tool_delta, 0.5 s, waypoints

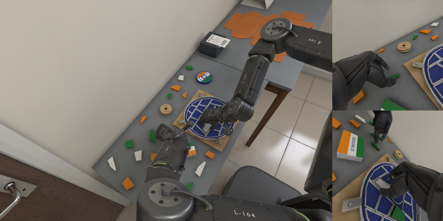R 110 725 387, 0 100 0, -88 0 48, 15, tips 13 20 104, 13 58 105, 5 37 62, -8 34 55, -18 33 50. L -52 714 359, 20 94 28, 81 0 -59, 17, tips 13 -18 105, 13 -60 105, 5 -37 62, -8 -34 56, -17 -32 50. Base. Camera 757, -8 83 55, 100 9 0

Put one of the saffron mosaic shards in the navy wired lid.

R450570463497513553515t500490500i500510500m500500500r500500500l500500500 L501500497t500500500i500500500m500500500r500500500l499500500 B500500500
